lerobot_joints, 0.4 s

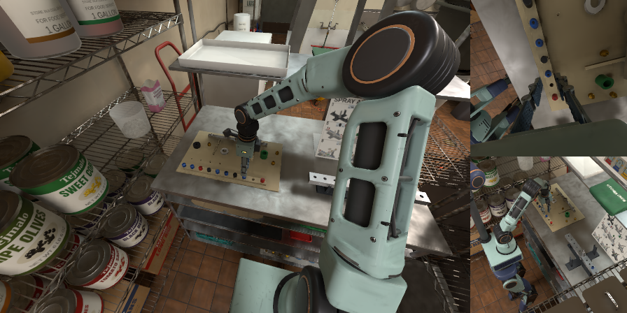R joints 3 37 39 107 -32 47 -37, 449 220 89, 0 0 -100, 100 1 0, 34. Torso joints 424. Base. Camera -4 154 678, 65 16 -75, 24 -97 0
{"j1.pos": 2.6, "j2.pos": 37.5, "j3.pos": 39.4, "j4.pos": 107.4, "j5.pos": -32.4, "j6.pos": 46.9, "j7.pos": -36.5, "grip.pos": 24, "t1.pos": 423.5, "forward.pos": 0.0, "left.pos": 0.0, "turn_left.pos": 0.0}

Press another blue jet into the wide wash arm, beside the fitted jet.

{"j1.pos": 2.5, "j2.pos": 37.5, "j3.pos": 39.4, "j4.pos": 107.4, "j5.pos": -32.4, "j6.pos": 46.4, "j7.pos": -36.3, "grip.pos": 24, "t1.pos": 423.5, "forward.pos": 0.0, "left.pos": -0.1, "turn_left.pos": 0.0}
